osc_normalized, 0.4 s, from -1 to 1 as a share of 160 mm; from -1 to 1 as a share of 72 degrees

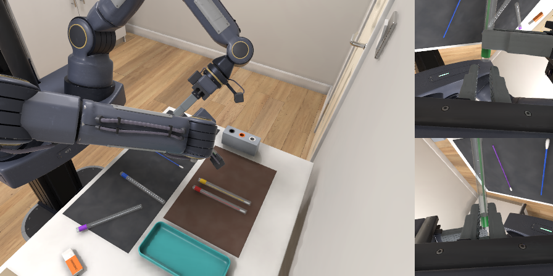R 478 95 137, -45 66 -61, -38 -75 -54, 11. L 439 106 166, -43 -65 -63, 38 -76 53, 16. Camera 753 -396 651, -29 65 -70, 88 46 6

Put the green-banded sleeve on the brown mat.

[0.232, -0.043, -0.218, -0.201, -0.189, 0.050, 1.00, -0.142, 0.018, -0.081, 0.108, -0.125, -0.047, 0.65]
